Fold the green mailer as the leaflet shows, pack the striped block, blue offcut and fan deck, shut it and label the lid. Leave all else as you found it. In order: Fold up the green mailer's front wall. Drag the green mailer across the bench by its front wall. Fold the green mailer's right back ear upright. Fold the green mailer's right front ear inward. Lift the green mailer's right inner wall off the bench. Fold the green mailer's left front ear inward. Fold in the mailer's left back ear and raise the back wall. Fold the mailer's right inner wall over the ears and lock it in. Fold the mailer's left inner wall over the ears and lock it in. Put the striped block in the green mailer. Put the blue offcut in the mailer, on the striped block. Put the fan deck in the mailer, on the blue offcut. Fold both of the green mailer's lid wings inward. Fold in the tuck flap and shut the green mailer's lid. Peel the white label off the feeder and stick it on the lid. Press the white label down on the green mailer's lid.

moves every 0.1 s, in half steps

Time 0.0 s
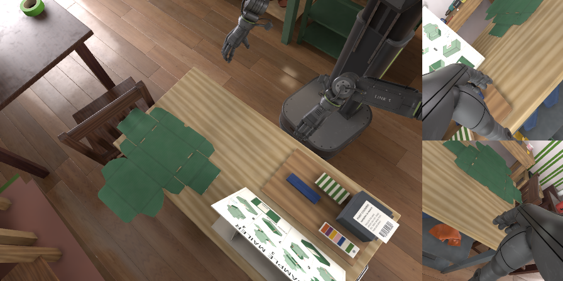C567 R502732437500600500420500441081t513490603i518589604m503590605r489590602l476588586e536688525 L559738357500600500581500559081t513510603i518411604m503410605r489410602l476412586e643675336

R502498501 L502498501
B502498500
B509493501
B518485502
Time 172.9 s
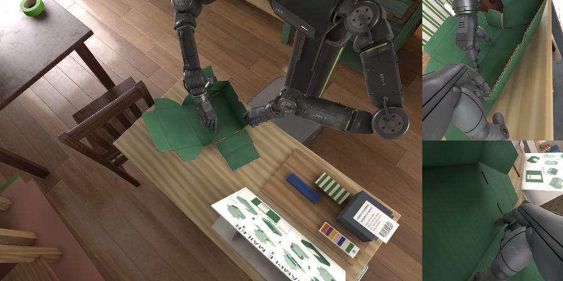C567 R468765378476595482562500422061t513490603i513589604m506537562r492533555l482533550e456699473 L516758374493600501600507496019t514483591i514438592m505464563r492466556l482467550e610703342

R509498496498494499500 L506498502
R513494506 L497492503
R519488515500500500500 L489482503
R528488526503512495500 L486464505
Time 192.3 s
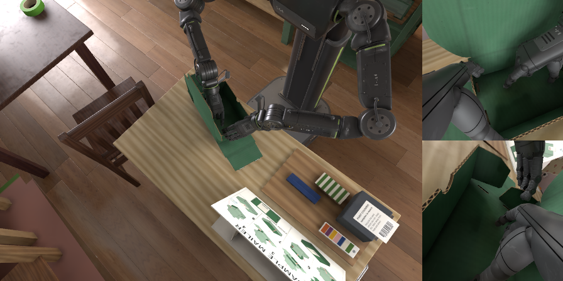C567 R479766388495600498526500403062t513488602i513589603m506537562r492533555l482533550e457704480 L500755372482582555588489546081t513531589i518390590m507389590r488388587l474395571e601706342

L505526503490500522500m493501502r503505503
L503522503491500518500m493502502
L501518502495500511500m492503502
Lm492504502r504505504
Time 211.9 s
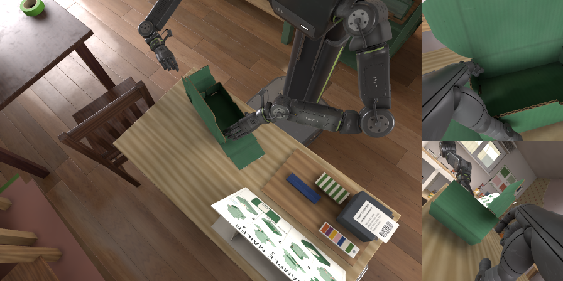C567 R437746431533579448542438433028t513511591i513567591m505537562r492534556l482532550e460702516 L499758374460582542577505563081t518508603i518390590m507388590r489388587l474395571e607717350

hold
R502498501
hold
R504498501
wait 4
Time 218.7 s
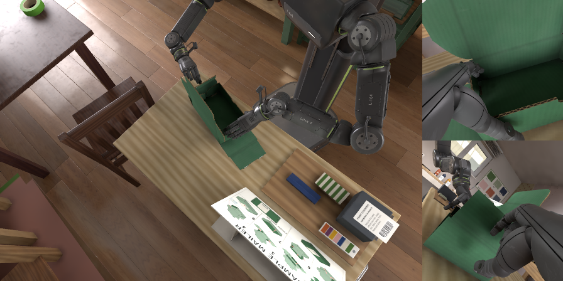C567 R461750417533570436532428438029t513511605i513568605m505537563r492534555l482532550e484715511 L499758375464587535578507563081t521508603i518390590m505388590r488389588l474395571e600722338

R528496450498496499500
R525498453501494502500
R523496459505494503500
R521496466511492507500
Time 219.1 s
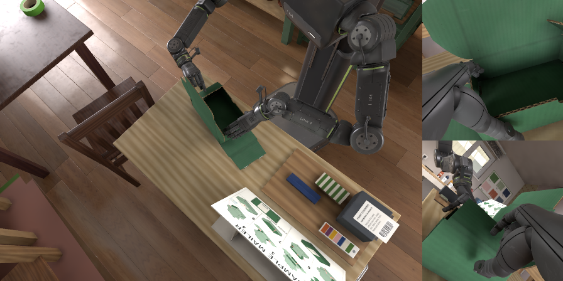C567 R465750410534571438534429438029t513511605i513568605m505537563r492534555l482532550e484718506 L499758375464587535578507563081t521508603i518390590m505388590r488389588l474395571e600722338

R517498476514492508500i499501500
R513502483516490510500
R509506490516490509500
R505506495511492507500
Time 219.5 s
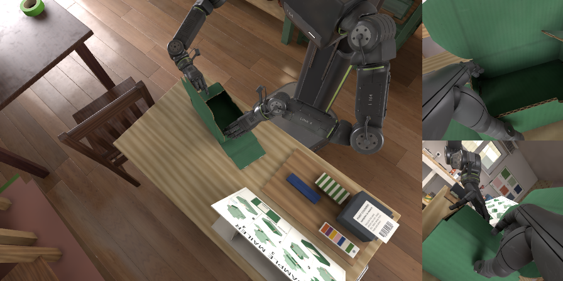C567 R466750407534578447541437434029t513511605i512569605m505537563r492534555l482532550e481716504 L499758375464587535578507563081t521508603i518390590m505388590r488389588l474395571e600722338

Ri501499500
hold
hold
Ri501498500
Rt500502500i501497500
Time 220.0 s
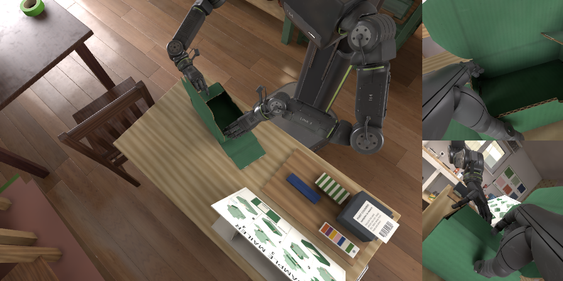C567 R466751407533579448543438434029t513511605i512569605m505537563r492534555l482532550e481715503 L499758375464587535578507563081t521508603i518390590m505388590r488389588l474395571e600722338

R504504501500496500500t500505500i501495500
R504508501498494499500i500495500
R504512501498494499500t500505499i500495500
R502512501498496499500t500505499i500495500
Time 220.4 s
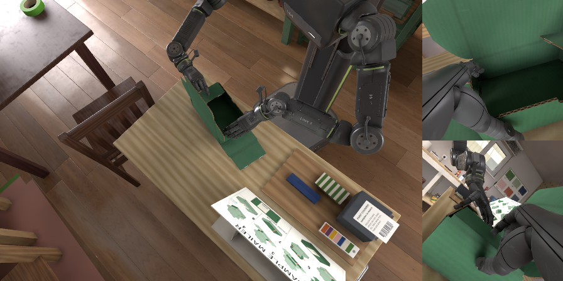C567 R467752407535578448544437436023t513516604i512568605m505537563r492534555l482532550e481716501 L499758375464587535578507563081t521508603i518390590m505388590r488389588l474395571e600722338

R501512502i501494500m500500499
R502510501499498498500t500505499i501490499m500500498r500500498l501501499
R502510501m500500497l501501498
R502510501i501490499r500500498
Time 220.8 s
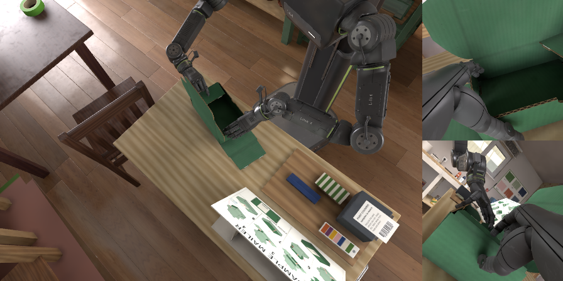C567 R467753407536577448544436437019t513520603i512565605m505537560r492534554l482533548e481717500 L499758375464587535578507563081t521508603i518390590m505388590r488389588l474395571e600722338

R502510501498500499500t500503500i501492499m500500498r499500498
R502510501
hold
hold
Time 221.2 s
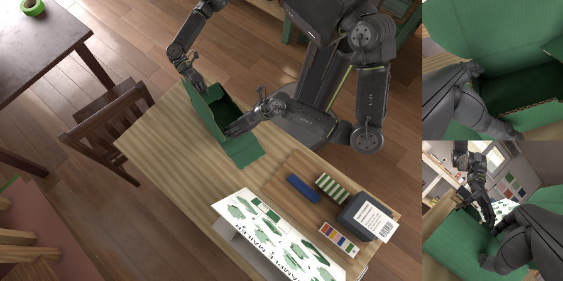C567 R466754408537577447544436437017t513521603i512564605m505537559r491534552l482533548e481718500 L499758375464587535578507563081t521508603i518390590m505388590r488389588l474395571e600722338

hold
hold
R502512501496500499500
R502518501495500497500m500500499l500500499
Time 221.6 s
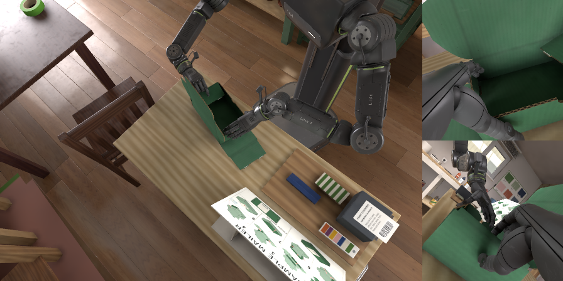C567 R466755408537576447544435438017t513521604i512564605m505537559r491534552l482533548e482718500 L499758375464587535578507563081t521508603i518390590m505388590r488389588l474395571e600722338

R502524501495500497500
R502522501r500501499
R502522499502500501500
R502526499506500502500t500502500i501495500m500499499l500500499 Lt505500500
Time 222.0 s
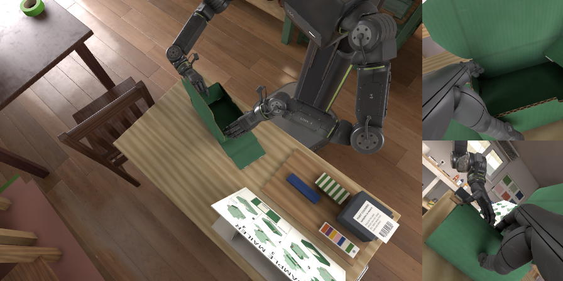C567 R466756408538575445543434439017t513522604i512564605m505539557r491535551l482533547e482719498 L499758375464587535578507562081t521508603i518390590m505388590r488389588l474395571e600722338

R503526497509500505500t500504499i501493499r500500499e495496495
R503528497512500507500i501492499m500498500
R505528497514500508500t500504500 Lm494502501
R505528495515500506500
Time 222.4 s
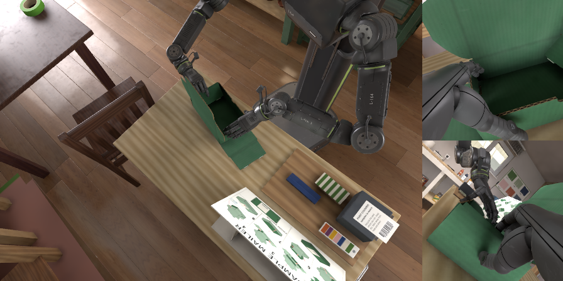C567 R466757408534579449546439436015t513524603i513562605m505540556r491535551l482533546e481717499 L499758375464587535578507562081t526508603i518390590m505388590r488388588l474395571e599722338

R505528495517500507500 Lm494503502
R505528495516500509500t500503499i500493499m500497502
R505528495518500509500t500504499
R505530495520500510500t500504499i501492499m500497502
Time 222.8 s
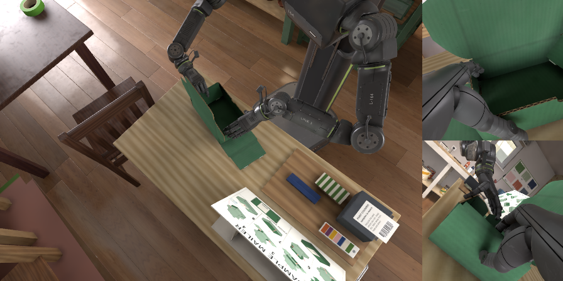C567 R466757408529585455549447431012t513525603i513560605m505540554r491535551l482533546e480715500 L499758375464587535578507562081t526508603i518390590m505388590r488388588l474395571e599722338

R505530495522500510500t500505499i501491499m500497501r500501499l501501499
R505532495524500513500t500507498i501491498r500501498 L498502499
R505534497527500514500t500509498i501491498m500498501l501501498
R504534499529500516500i501492498m500498500r500501498
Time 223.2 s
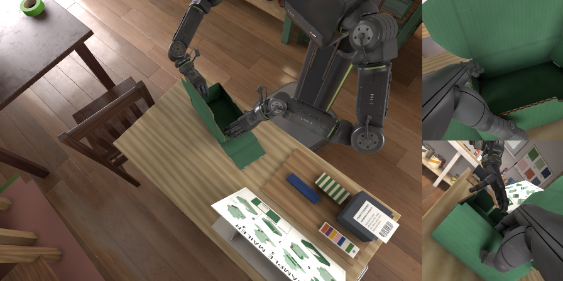C567 R466757408521592467553460425008t513526603i514554604m505539552r491535549l482535544e477712501 L499758375464587535578507562081t526508603i518390590m505388591r488388588l474395571e599722338

R504536499531500517500r500501498l500500498
R502536501531500517500t500510498i500494499
R502534501531500517500l500501499e484478481 Lm494502501
R502532501529500516500
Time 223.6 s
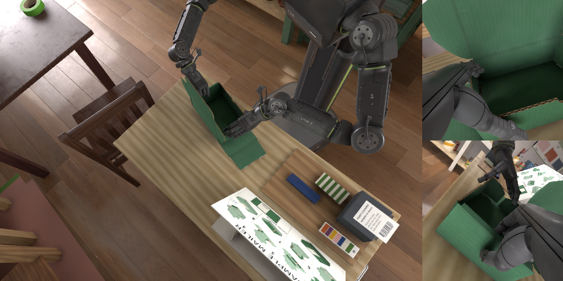C567 R466758408510598483556480420005t513527604i513551604m505538551r492536547l482535543e474707499 L499758375464587535578507562081t526508603i518390590m505388591r488389588l474395571e599722338

R502532501522500512500
R501532502 Lr505504502
Rm500500503
hold
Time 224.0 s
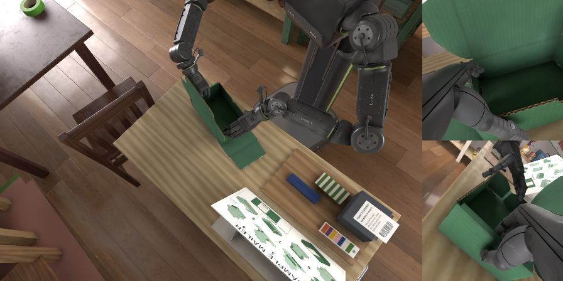C567 R466758408505599489557488419005t513527604i513551604m505538549r492536547l482535543e472704497 L499758375464587535578507562081t526508603i518390590m505388591r488389588l474395571e599722338

Lr505503502
R501528504t501512496i502492497m500500504
R501518504499500496500t502522491i503483493m500500505l500499501
R501508504t502523490i503482492r500499501
R501500504498500493500t502526489i503481491 Lt499500500
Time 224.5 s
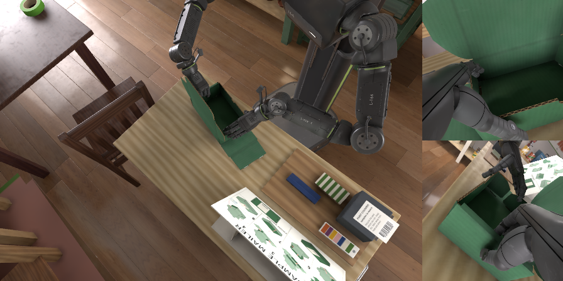C567 R466758408506599489557487419003t513528603i513549603m505538550r492536548l482535543e473704498 L499758375464587535578507562081t526509603i518390590m505388591r488389588l474395571e599722338

R501496504495500495500t503526488i504480490m500499504 Lt495501500
R503496503495500495500t503527487i504478489 Lt494500501
R503496503t503528486i503476488 Lm493500500
R501498502497500495500t503529485i504477488 Lt500499501
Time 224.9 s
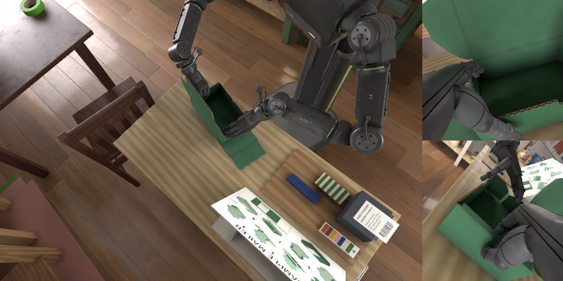C567 R466757408509599487557484419000t513530604i514546603m505538552r492535548l482534544e473704499 L499758375464587535578507563081t520509603i518390590m505389591r488389589l474395571e600722338

R501498502497500497500t504532483i504477487r500501499 L502502501t496501500
R501500502497500497500t505533482i505476486 Lt493501499
R502498501497500497500t505534481i505475485m500500501 Lt495501499
hold
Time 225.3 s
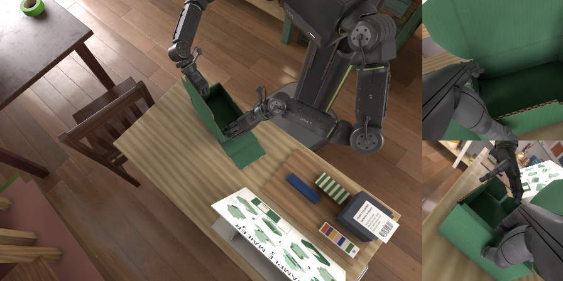C567 R466757408510598485556482419000t513531604i514546603m505538553r492536548l482534544e473705499 L499758375464587535578507563081t515510603i518390590m505388591r488389589l474395571e600722338

hold
R502500501 Lm494501500
hold
Lr504503502
R502498501497500497500t504532482m500499500r500500499l500501499
R502496501488500491500t504531484i505477487
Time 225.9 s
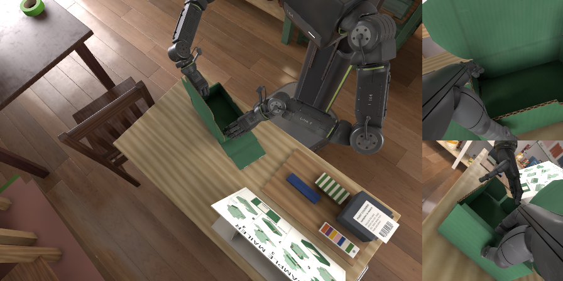C567 R466757408511598484556481420000t513530604i514546603m505539553r492536547l482535543e473705499 L499758375464587535578507563081t515510603i518390590m505389591r488389589l474395571e600722338

R499494502476500483500t504529485i504478488 Lt503501500
R499492502467500477500t504528486i504479489 Lt506501500
R499494502464500474500i504480489 Lt506500500
R499496502462500473500t503527487 Lt499499500
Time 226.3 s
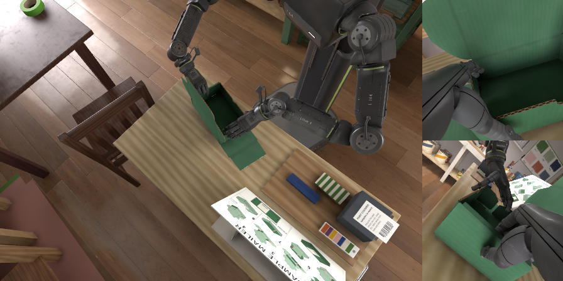C567 R466756408521593469553463424000t514530604i514547604m505539553r492536547l481535543e476710501 L499758375464587535578507563081t520511603i518390590m505389590r488389589l474395571e600722338

R500500500462500473500 Lt494499500r505503502
R500500500464502474500e521536491
R502500501467500477500t503526488i504478489
R501502502476500483500 Lt504499501
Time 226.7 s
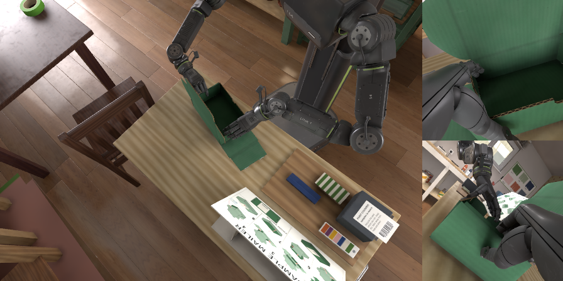C567 R466756407534581452546441434002t513530604i514551604m505538553r492536547l481535543e480716500 L499758375464587534577507563081t515510603i518390590m505388590r488389589l474395571e600722338

R501508502482500489500
R502512501488500493500t503526488 Lt505499500
R504514501 Lt498499500
R502514501497500497500 Lt494499500
